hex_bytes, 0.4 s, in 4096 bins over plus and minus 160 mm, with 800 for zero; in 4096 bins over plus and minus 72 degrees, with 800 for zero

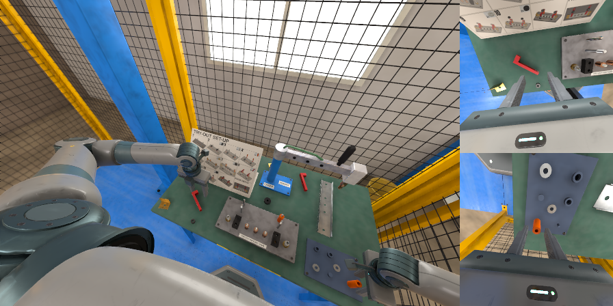R 479 743 30, 18 98 -8, 40 0 92, 44. L -145 655 359, 0 100 1, 92 0 -39, 60. Base. Camera 1667, 0 73 68, 100 0 0

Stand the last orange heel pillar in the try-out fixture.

8157F9860800800800A71800800800800800800881800800800
